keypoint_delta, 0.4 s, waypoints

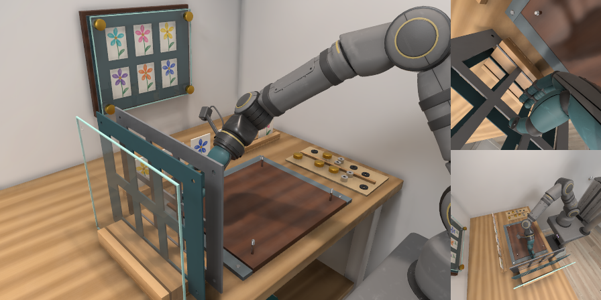R -80 378 581, -73 2 -68, 1 100 1, 28, tips 12 19 105, 18 59 105, 4 59 105. Base. Camera 511, 1 45 89, 100 -2 0

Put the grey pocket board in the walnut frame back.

R485500482501504500500495500t500500500i500500500 B500500500
